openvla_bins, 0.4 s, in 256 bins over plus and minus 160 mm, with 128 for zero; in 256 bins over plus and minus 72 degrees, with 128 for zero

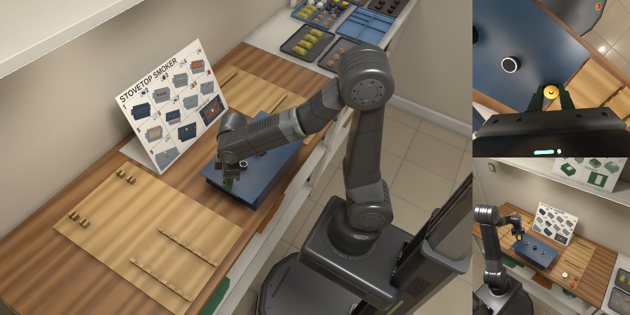R -25 74 1172, -7 65 75, 13 76 -64, 29. Base. Camera 1036, 7 -66 -75

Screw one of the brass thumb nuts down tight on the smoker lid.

128 128 128 127 128 128 101 128 128 128
